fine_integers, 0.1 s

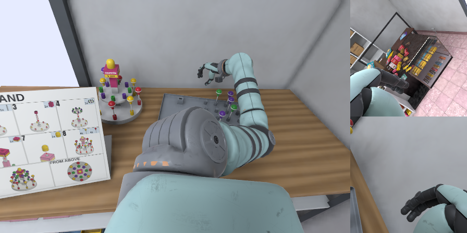R -61 -778 151, 19 -23 -95, 60 -74 30, 34, tips 13 16 105, 20 63 106, 6 62 106. L 414 292 456, 1 0 -100, -100 0 -1, 81, tips 13 10 103, 18 -89 104, 3 -90 105. Base. Head -85 44. Camera 42 -83 563, 1 -72 -69, -99 -9 9
-6100,-77796,15105,26847,9577,1448,3365,1295,1644,10459,2050,6290,10551,570,6248,10554,41420,29204,45648,-22187,22176,-69,8060,1270,1035,10331,1782,-8905,10426,346,-8954,10525,0,0,0,-14802,7602

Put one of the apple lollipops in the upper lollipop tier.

-11330,-77625,14057,26428,10221,1612,3390,1320,1653,10460,2048,6296,10549,568,6254,10550,41402,29205,45648,-22191,22175,-55,8060,1270,1035,10331,1782,-8905,10426,346,-8954,10525,0,5,2,-14797,7601
